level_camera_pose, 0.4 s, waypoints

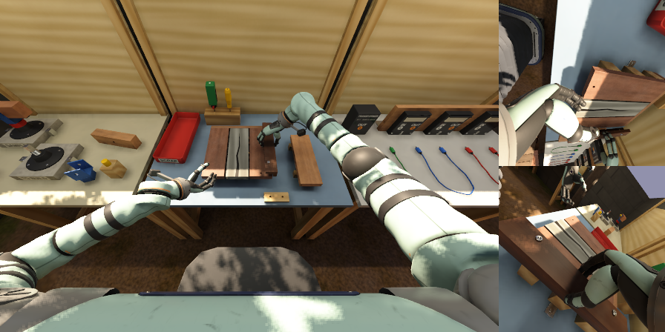R 81 520 482, -1 100 -2, -100 -1 0, 39, tips 13 11 105, 17 62 105, 4 63 105. L -139 486 325, 52 1 85, -18 -98 12, 43, tips 13 -12 104, 18 -68 105, 3 -68 105. Base. Head 0 52. Camera 1455, 0 82 58, 100 0 0
R520630371499600498400499500039t500500500i500500500m500500500 L465621331552501585482402512043t500500500i500500500m500500500 B500500500 E500500

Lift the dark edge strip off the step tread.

R519635371500600499400500500024t503534491i500477493m500489497 L474631328570500571500400500043m501500500 E501499
